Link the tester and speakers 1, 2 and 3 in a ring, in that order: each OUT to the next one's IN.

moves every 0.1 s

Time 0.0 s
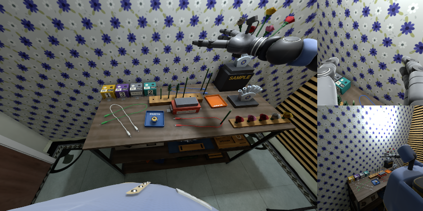C547 R560539391445507583583496555152t500408677i515590678m485590678e687581263 E511547

R498498499
hold
hold
hold
R499499499
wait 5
R498497499
R498494499e501497496
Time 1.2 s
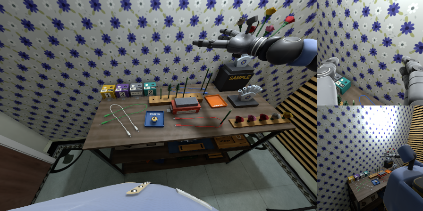C547 R560539391445507583583496555152t500408677i515590678m485590678e687581263 E511547

R498491499e501493495
R498487499e501488494
R498484499e502485495
R498480499e502484496
R499476499e501482497
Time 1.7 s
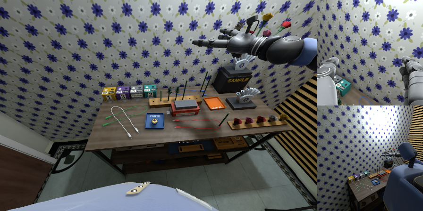C547 R560539391445507583583496555152t500408677i515590678m485590678e687579263 E511547

R499473499e501478496
R498475499e501478496
R498476499e501478495
R498477499e502479495
R498479499e502481495
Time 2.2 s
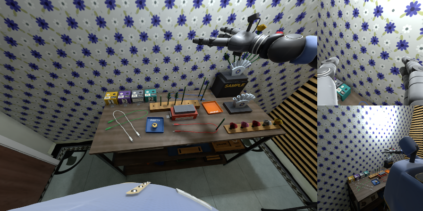C547 R560538391445507583583496555152t500408677i515590678m485590678e687580263 E511547

R499481499e501483494
R499480499e501482494
R498478499e502480495
R498480499e502482495
R498483499e501485494
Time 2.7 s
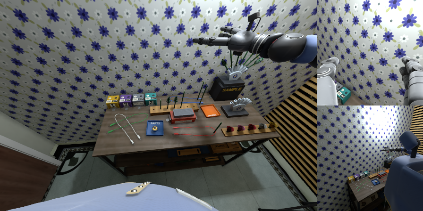C547 R560537391445507583583496555152t500408677i515590678m485590678e687579263 E511547

R498480499e501483494
R498477498e501479495
R498477498e502480495
R498481499e501483495
R498481500e501483494
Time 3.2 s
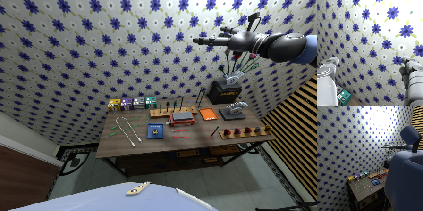C547 R560538391445507583583496555152t500408677i515590678m485590678e687580263 E511547

R498478499e501480494
R498476499e502479494
R498477499e502479494
R498477499e502479494
R498475498e502478495
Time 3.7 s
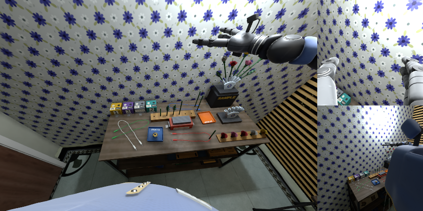C547 R560538391445507583583496555152t500408677i515590678m485590678e687580263 E511547

R498477498e502480495
R498482499e501484494
R499481499e501483494
R498479499e502482494
R498479499e501481495
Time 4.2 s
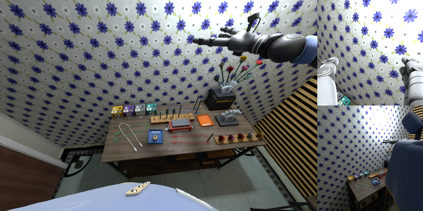C547 R560538391445507583583496555152t500408677i515590678m485590678e687580263 E511547

R498479499e501481495
R498481499e502483494
R498482499e502484494
R498482499e501485494
R498481499e501483493
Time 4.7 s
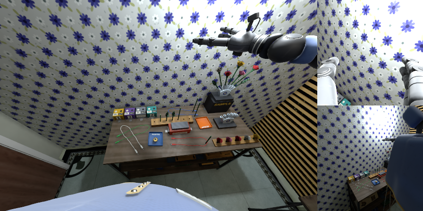C547 R560538391445507583583496555152t500408677i515590678m485590678e687580263 E511547

R498482498e502482492
R498486498e502485492
R498489499e502491493
R498493499e501495494
hold
